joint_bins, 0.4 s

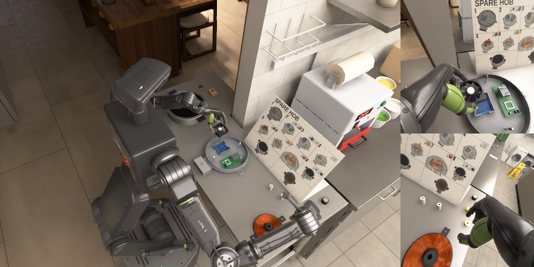R joints 3 62 17 89 82 -73 -9, 443 -489 119, -2 26 -97, 99 10 1, 29, tips 15 16 124, 15 77 125, 6 44 74, -10 40 66, -21 39 59. L joints 26 33 -39 130 27 -77 76, 430 49 115, 5 -57 -82, -99 -11 1, 37, tips 15 -10 124, 15 -79 125, 6 -45 63, -10 -43 56, -22 -42 51. Torso joints 459. Base. Camera -174 -710 1205, 35 54 -76, 85 -52 2

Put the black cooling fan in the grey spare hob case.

128 128 128 128 128 128 128 77 128 128 128 128 128 128 128 128 128 128 128 128 128 128 128 113 117 108 106 110 161 113 58 128 128 128 128 128 128 128 128 128 128 128 128 128 128 128 128 128 128 128
